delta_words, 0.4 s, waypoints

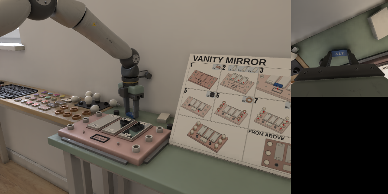R -61 324 819, 0 100 0, 65 0 -76, 49. Base. Camera 1061, 0 30 95, 100 1 0

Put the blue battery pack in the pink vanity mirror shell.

R left 4 up 34 near 11 cw 8 close 10 B500500500
